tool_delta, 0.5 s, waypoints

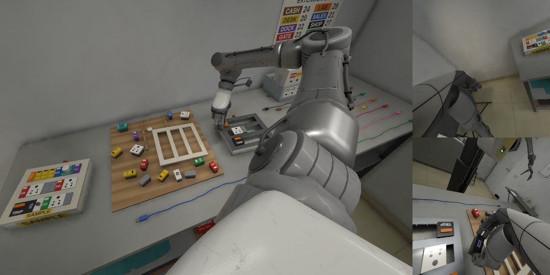R 69 525 598, -1 100 1, -41 0 -91, 40, tips 14 20 134, 26 77 135, 7 77 136, -11 47 60. L -622 332 -311, 0 100 0, 79 0 -61, 104, tips 9 10 133, 25 -112 135, 6 -113 135, -11 -113 131. Base. Head -52 46. Camera 642, 0 72 69, 100 0 0

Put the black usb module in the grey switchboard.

R587493506499501457485t501511498i499495499m499493498r500500500 L500500500500500500500 B500500500 E501500
